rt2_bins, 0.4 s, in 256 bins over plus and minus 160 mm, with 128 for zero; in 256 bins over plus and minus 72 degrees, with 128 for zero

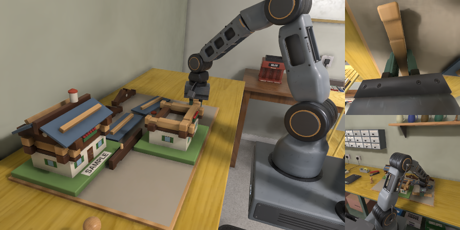R 430 -171 889, 1 0 -100, 98 18 1, 22. Base. Camera 254 710 1289, 26 -86 -44, -95 -32 6

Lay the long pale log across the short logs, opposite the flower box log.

0 133 142 203 128 128 123 253 128 128 128
